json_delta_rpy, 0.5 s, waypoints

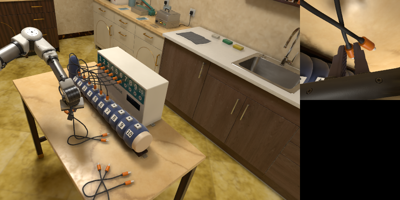R 629 -49 879, 16 49 -86, -95 31 0, 14. Base. Camera 281 -960 1687, 58 56 -59, 75 -64 13

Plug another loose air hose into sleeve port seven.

{"arm": {"position": {"x": 0.4, "y": -25.0, "z": 155.8}, "rotation": {"roll": -0.2, "pitch": 0.0, "yaw": -8.1}, "grip": 0.00}, "base": {"forward": 0.2, "left": 0.0, "turn_left": 0.0}}
